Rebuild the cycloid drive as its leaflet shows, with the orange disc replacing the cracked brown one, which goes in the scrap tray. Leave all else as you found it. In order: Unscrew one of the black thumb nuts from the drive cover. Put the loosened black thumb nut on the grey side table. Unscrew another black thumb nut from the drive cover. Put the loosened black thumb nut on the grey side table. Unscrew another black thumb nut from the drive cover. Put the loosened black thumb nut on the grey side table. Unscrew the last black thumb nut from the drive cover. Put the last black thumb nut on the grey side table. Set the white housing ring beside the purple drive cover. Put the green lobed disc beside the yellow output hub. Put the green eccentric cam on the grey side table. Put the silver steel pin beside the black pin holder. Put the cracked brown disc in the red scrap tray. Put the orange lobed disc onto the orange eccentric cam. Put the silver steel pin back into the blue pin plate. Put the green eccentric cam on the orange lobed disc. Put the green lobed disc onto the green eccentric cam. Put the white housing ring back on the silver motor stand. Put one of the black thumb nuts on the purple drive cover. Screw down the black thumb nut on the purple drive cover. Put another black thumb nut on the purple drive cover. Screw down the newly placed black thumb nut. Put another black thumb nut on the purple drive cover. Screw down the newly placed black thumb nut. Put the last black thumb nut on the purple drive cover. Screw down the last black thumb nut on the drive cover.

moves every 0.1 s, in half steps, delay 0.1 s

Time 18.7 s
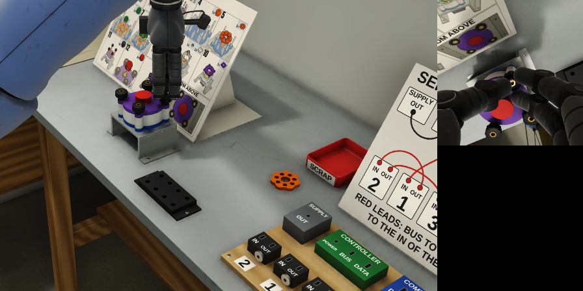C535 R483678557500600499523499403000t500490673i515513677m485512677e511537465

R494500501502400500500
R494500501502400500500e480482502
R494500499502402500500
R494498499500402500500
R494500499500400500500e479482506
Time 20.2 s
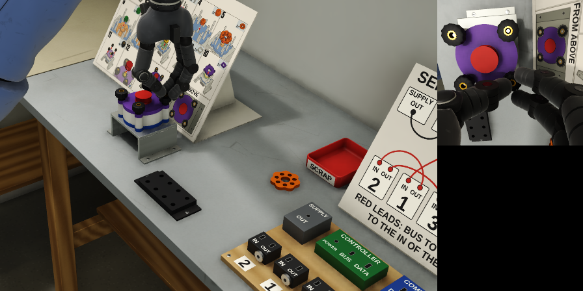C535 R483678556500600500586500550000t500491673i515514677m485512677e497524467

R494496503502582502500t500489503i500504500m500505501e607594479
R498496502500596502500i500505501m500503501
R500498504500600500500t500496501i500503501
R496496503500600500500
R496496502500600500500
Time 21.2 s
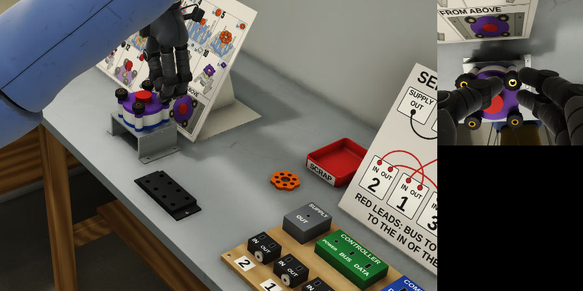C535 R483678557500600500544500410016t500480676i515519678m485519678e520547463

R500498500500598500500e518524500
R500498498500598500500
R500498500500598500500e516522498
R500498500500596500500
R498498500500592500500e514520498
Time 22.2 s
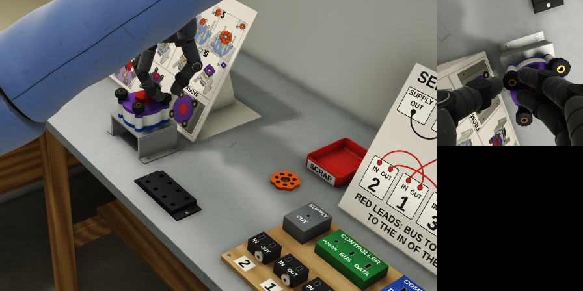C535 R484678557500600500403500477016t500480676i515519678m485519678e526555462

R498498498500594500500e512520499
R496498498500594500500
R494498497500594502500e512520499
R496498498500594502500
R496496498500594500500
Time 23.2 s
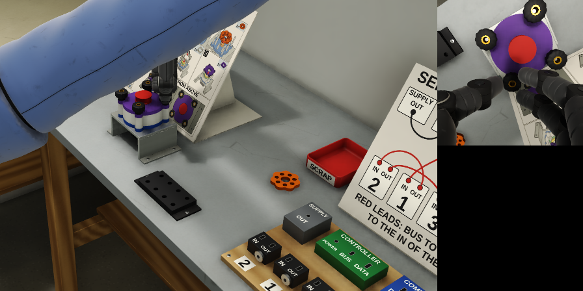C535 R483678556500600500499500600016t500480676i515519678m485519678e531564462

R494500501500580502500t500505500i500495500m500494500e506512501
R496500500500542500500e498498500
R496502500500508500500t500502500i500499500m500499500e494488497
R496500500500494500500t500503499i500497499m500496499e492484497
R498500500500482500500t500505498i500496498m500495498e492482497
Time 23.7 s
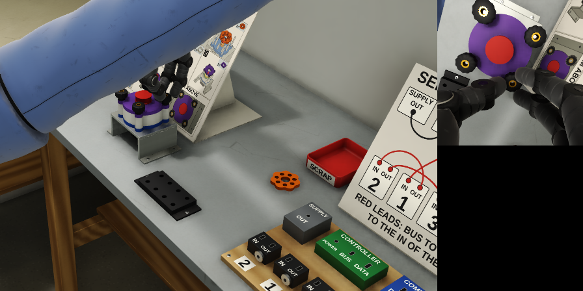C535 R483678556500600500551500586009t500484677i515515678m485515679e531564462

R498500500500450500500
R498500500500420500500e494488497
R498500500500408500500i500497499
R498500500500406498500t500504499i500496499e492488497
R498500500500404498500m500495498
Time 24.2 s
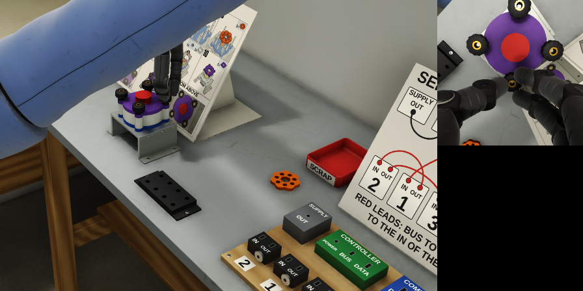C535 R484678556500600500501500600005t500486675i515514677m485514678e529559462

R498500500500404500500t500505498i500495499m500495498e492486499
R498500500500406500500t500506498m500494498
R498500500500408500500t500506497i500494498
R498500502500412500500t500506497m500493497e502506500
R498500502500412498500
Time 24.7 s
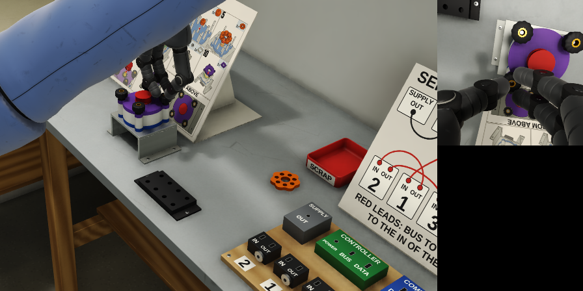C535 R484678556500600500423500564001t500489674i515513678m485513678e526555462

R498500502500408498500t500505498i500493497m500492497
R498500502500404500500e492488503
R500500504500404500500
R498500504500404498500e488484503
R498500504500402498500
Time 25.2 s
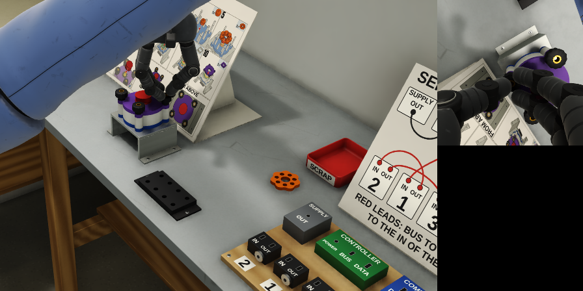C535 R484678556500600500402500482000t500490674i515512677m485513678e524552462

R498500504500402500500e487484505
R496500503500402500500
R496500503500402498500e485482504
R496500503500402500500
R494500503500404500500e486482502
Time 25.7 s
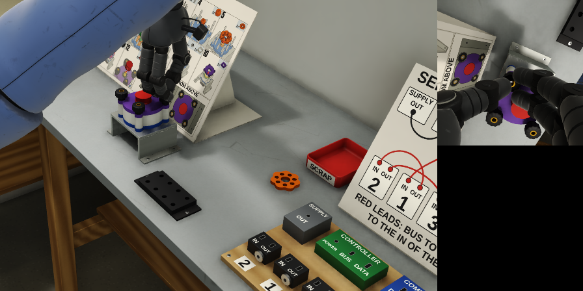C535 R484678557500600500455500411000t500490674i515512677m485513678e520546463

R494500503502404500500
R494500503502402498500e486482502
R492500501502402500500
R492500501500402500500e483482504
R492500501500402500500e479480506
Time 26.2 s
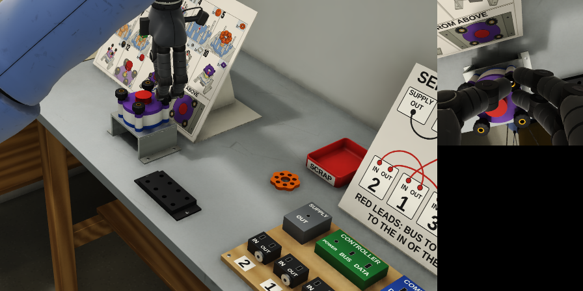C535 R483678557500600500543500410000t500490674i515513677m485513678e515541464

R492500501500402498500e481480504
R492500499502402500500e484484502
R492500499502402500500e486484500
R494500497500402500500e484484502
R494500497500402500500
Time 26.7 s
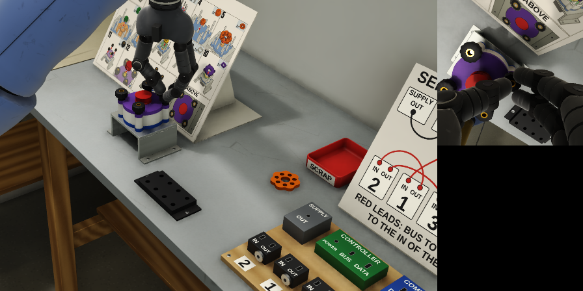C535 R483678556500600500598500480000t500491674i515513678m485513678e508534465

R494500497500402500500e484484502
R494500497500422500500
R494500499500460500500
hold
hold
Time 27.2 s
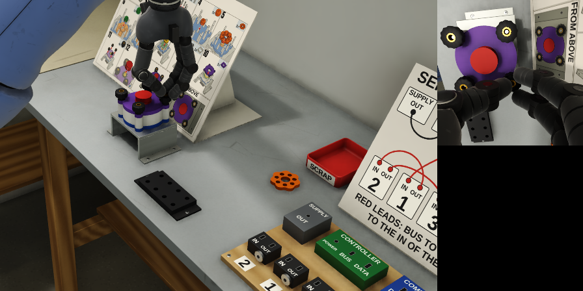C535 R483678556501600500587499550000t500491674i515513678m485513678e504529465

R494498499500502502500
R494496499500512502500t500501500i500495498m500495498
R494496501500546500500t500495502i500501500m500500499e529526495
R494496501500582500500t500490503i500505500m500505500
R496496502500598502500t500489503i500506501
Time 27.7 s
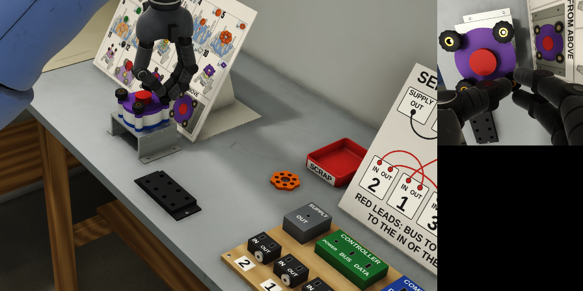C535 R483678556500600500593500537001t500490674i515513678m485514678e506532464

R498498502500600500500t500492502m500504500e526526499
R498498504500598500500t500497500m500502500
R496498503500598500500e522524501
R498500502500598500500
R498498502500598500500e522526499
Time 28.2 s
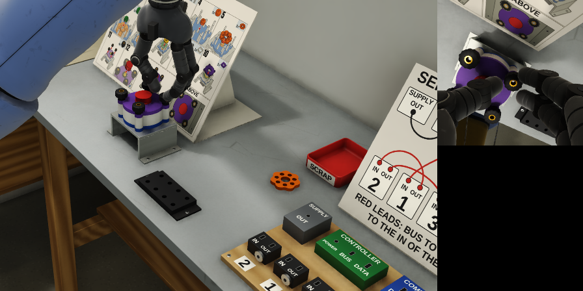C535 R483678557500600500585500447016t500480676i515519678m485519678e513538464

R500498502500598500500
R500498502500598500500e520524498
R500498500500598500500
R500496500500598500500e520524498
R500498500500598500500
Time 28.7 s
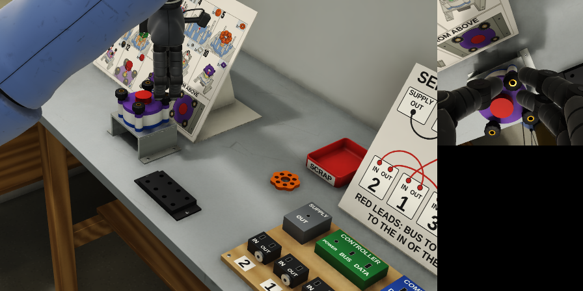C535 R483678557500600500508500400016t500480676i515519678m485519678e518545463

R500498500500598500500e518524498
R498498500500596500500
R498498498500594500500e516522498
R498498498500594500500
R498498498500594502500e514522498
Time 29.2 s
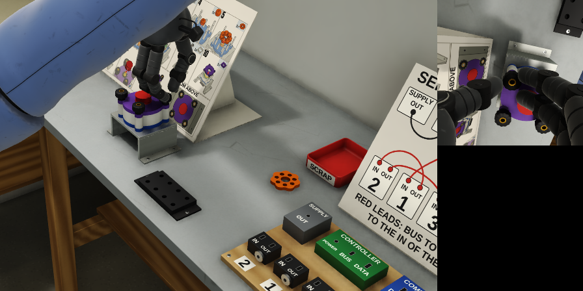C535 R484678557500600500426500433016t500480676i515519678m485519678e523550462

R498498498500594502500
R498498498500594500500
R498498498498594500500e512520501
R496498498498594500500
R496498498500594500500e512520499
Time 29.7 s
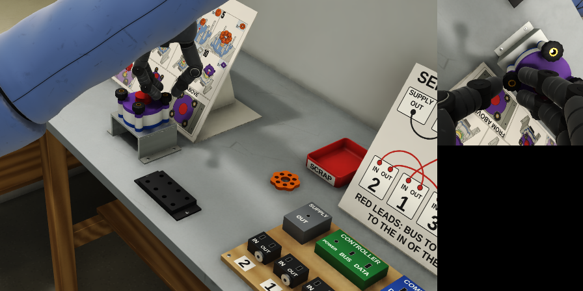C535 R484678556500600500401500516016t500480676i515519678m485519678e527556462

R496498498500594500500
R494496497500594500500e512520499
R494498497500594500500
R494498499500592500500e512520499
R496498500500594500500
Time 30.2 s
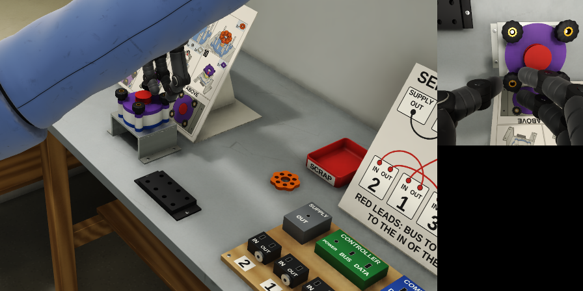C535 R484678556500600500451500587016t500480676i515519678m485519678e530560461

R494498501500594500500e510518501
R494498501500594500500
R496498502500594500500e510518501
R496498502500574500500t500504500i500494499m500495500e506510499
R496502500500534500500e498494498
